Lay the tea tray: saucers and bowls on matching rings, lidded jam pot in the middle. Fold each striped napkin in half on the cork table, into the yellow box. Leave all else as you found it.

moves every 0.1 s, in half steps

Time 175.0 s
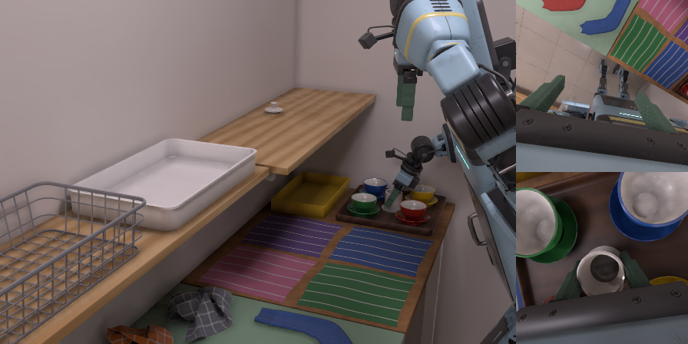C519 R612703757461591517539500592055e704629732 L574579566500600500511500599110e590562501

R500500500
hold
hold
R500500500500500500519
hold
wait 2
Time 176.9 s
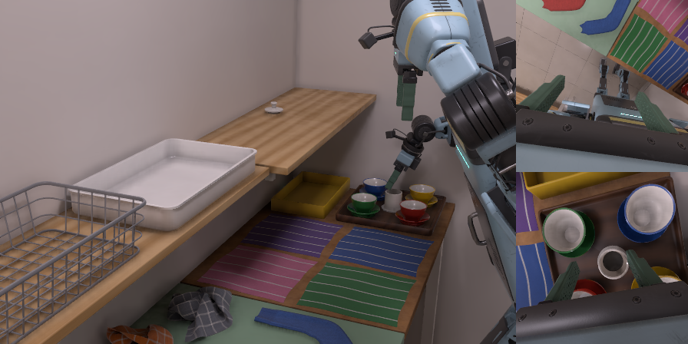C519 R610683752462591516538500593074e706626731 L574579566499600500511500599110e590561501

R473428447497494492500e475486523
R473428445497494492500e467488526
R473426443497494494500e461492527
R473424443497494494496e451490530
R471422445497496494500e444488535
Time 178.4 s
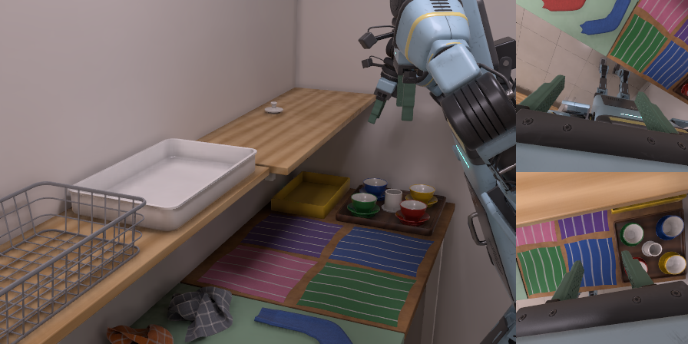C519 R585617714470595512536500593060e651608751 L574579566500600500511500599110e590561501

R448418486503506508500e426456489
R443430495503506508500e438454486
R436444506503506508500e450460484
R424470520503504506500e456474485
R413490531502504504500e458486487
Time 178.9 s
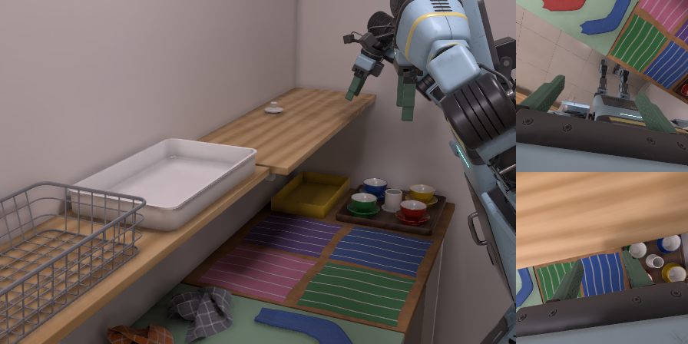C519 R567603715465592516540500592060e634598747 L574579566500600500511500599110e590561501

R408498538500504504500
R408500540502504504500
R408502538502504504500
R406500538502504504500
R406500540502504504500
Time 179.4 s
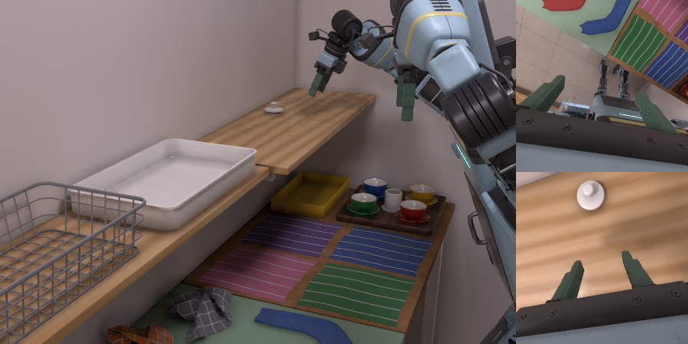C519 R542602726464592518544499590060e621595743 L574579566500600500511500599110e590561500

R410502538502502504497e454486473
R418502537502502504500
R428502533500502504497
R439506530
R447508527502500502496
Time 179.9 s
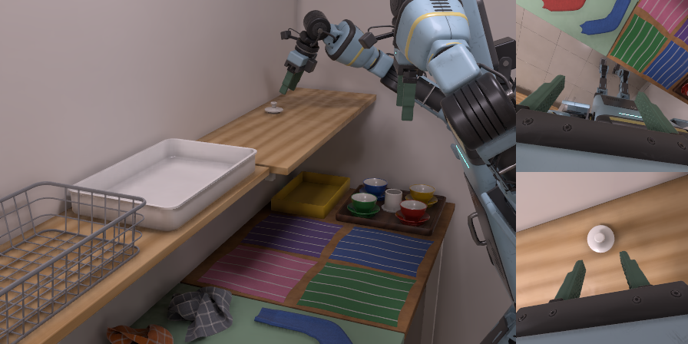C519 R522603735463591519545500589050e608592735 L574579566500600500511500599110e590561501

R453508524
R460506519
R473504513
R487502508
hold
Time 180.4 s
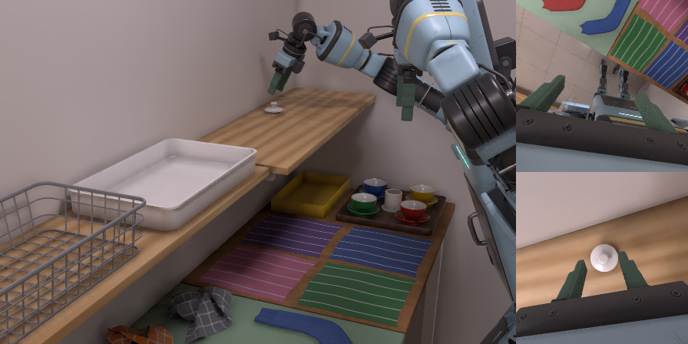C519 R514604739463591519545499589050e602591730 L574579566500600500511500599110e590561501

hold
hold
R500504500
R498508500498500498494
R496516502495500495500
R494522503495500493496
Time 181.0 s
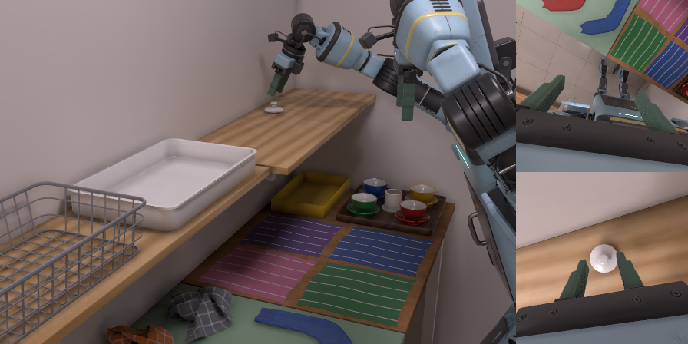C519 R514605739464591519545500589044e601592730 L574579566500600500511500599110e590561501

R494526501495500493500
R496526500497500492500
R498524502
R500522500
R500520500
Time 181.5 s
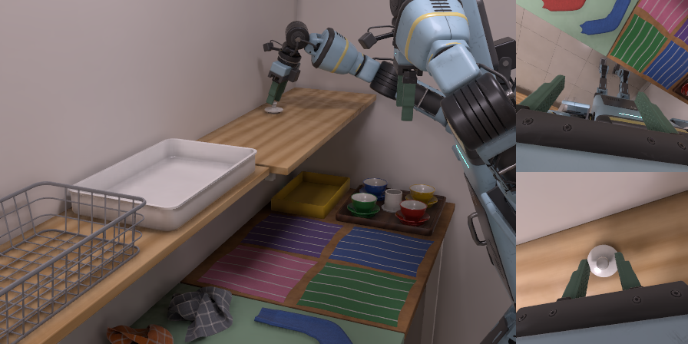C519 R513612739469594516545500589040e599594729 L574579566500600500511500599110e590562501

R500518500498500500500
R500512500
R500506500
R500502500
hold
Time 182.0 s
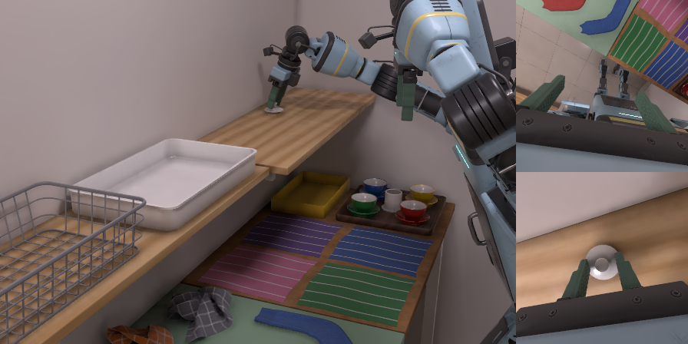C519 R513615739469594515545501589040e600596730 L574579566500600500511500599110e590561501

hold
R500500500500500500495
hold
hold
R500500500500500500495
hold
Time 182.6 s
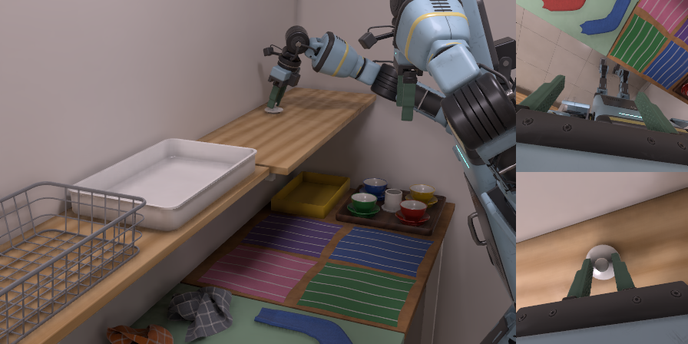C519 R513615739469594515545501589030e600596730 L574579566500600500511500599110e590561501

R500500500500500500495
hold
R500500500500500500495
hold
R500500500500500500495
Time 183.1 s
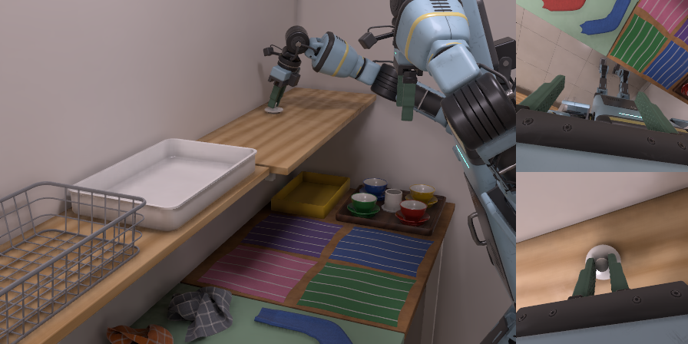C519 R513615739469594515545501589019e600596730 L574579566500600500511500599110e590561501

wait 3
R500500500500500500495
hold
hold
R500498500
hold
R502492500
R506488501
R514486502
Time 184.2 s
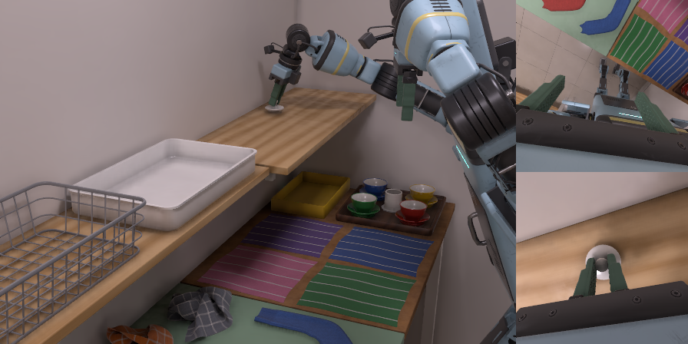C519 R514614739469594515545501589019e600595730 L574579566500600500511500599110e590561501

R525490503
R543494507
R560496511500498498500
R570498511
R572500511500498500500
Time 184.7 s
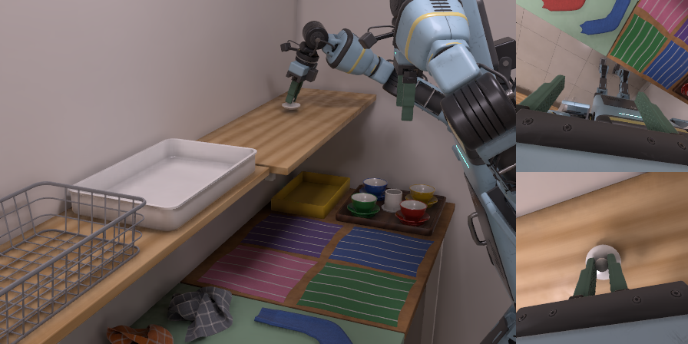C519 R526612741469594515544500590019e611597738 L574579566500600500511500599110e590562501

R572500511
R570500511
R570498511500498498500e558508525
R570498511e564510524
R572500511
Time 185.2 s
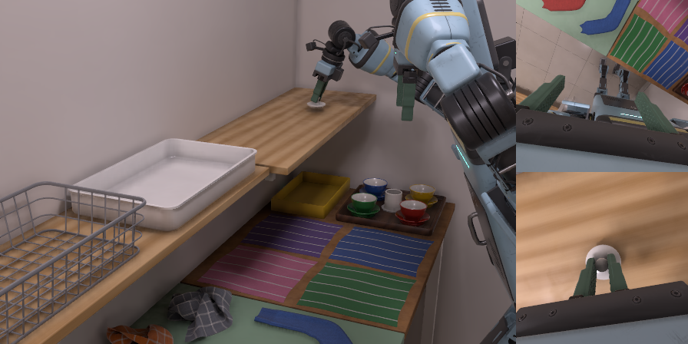C519 R548612745469594515543500590019e628601746 L574579566500600500511500599110e590561501

R570500511
R564500510498498500500
R556500509
R537500505500498498500
R518500502
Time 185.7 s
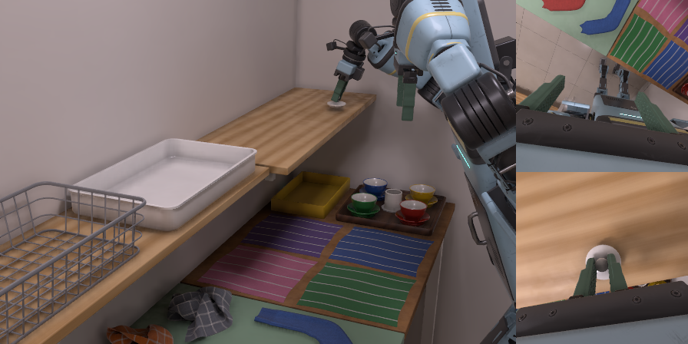C519 R562612747469594514542500591019e641605750 L574579566500600500511500599110e590561501

R504500501
hold
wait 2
R502500500
R506500499
R518498500
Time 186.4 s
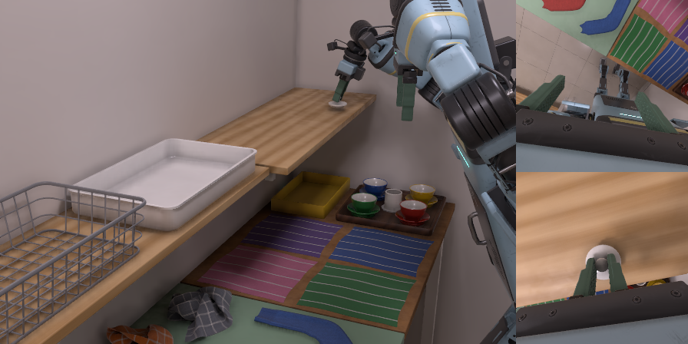C519 R563613747469594514542500591019e642605750 L574579566500600500511500599110e590561501

R532498502
R551498504
R565498504500498500500
R575498505
R575498503
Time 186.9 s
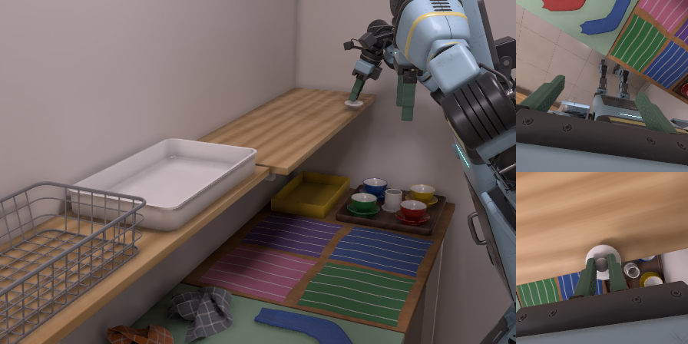C519 R578612747469594514541500591019e653609751 L574579566500600500511500599110e590561501

R565498502
R551498504
R545502504500498500500
R551508504
R559516503e563514488
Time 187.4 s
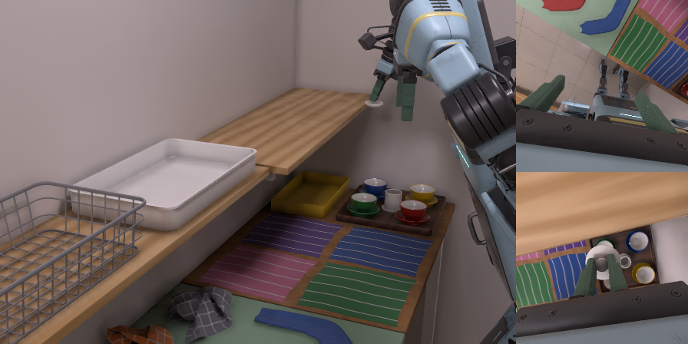C519 R591612748468594514541500591019e666614750 L574579566500600500511500599110e590561501

R555534505e580508482
R545550506e590500475
R537562509498498500500e591498468
R535564510e582498465
R535566510e574502464
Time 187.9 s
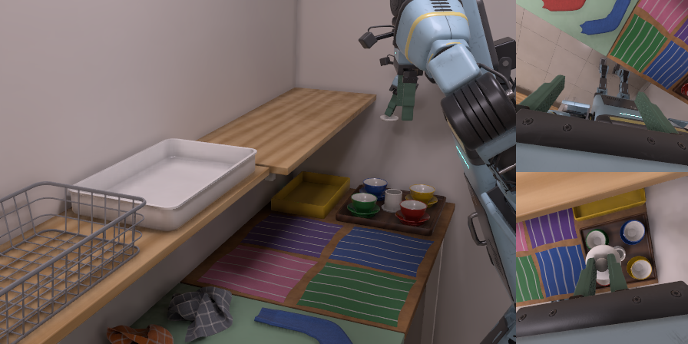C519 R605627750468594513540500592019e689614743 L574579566499600500511500599110e590561501

R535570508e562512466
R533570508
R533568508502498500500
R533568508
R531570506500500500500e540518467
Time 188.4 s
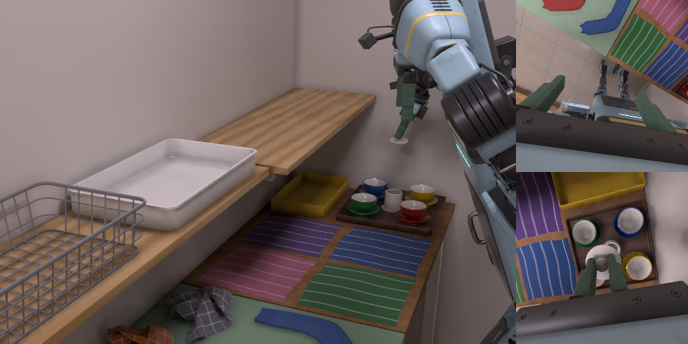C519 R615646752468594514539500592019e704617733 L574579566500600500511500599110e590561500

R527572503
R522572501
R518574500e523512477
R518574498e518514480
R516572500e516514482
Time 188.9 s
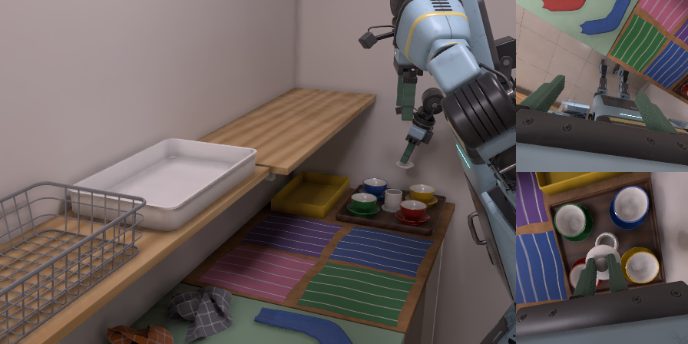C519 R621666752468594513539500592019e712621726 L574579566500600500511500599110e590561501

R516570500e512512484
R514558498e510510487
R512542499e509510489
R506524499e503504496
R502512500
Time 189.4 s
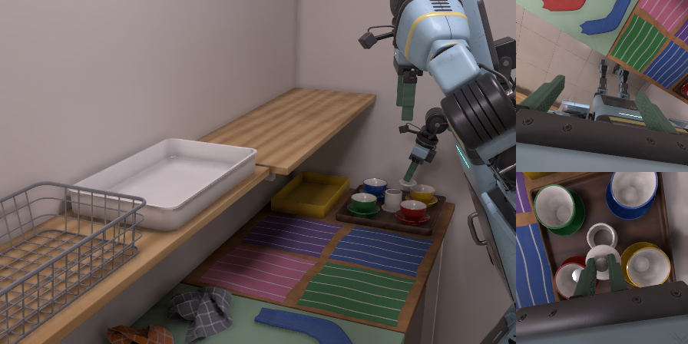C519 R624680752468594513539500592019e715624723 L574579566500600500511500599110e590561501

hold
hold
hold
R496500502
R491502505
